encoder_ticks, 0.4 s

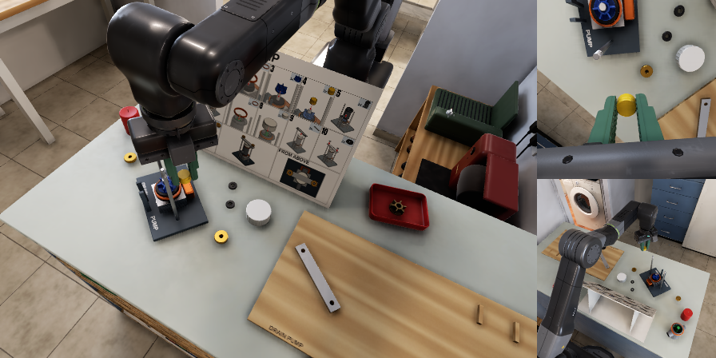R joints 2 55 39 0 86 -55, 740 -87 228, 0 0 -100, -80 60 0, 20. Torso joints 539. Base. Camera 962 153 646, -55 -22 -80, -48 88 9
2069,2672,2492,2049,3023,1419,20,539,0,0,2048

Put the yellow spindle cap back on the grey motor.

2150,2655,2566,2048,2969,1339,10,539,0,0,2048
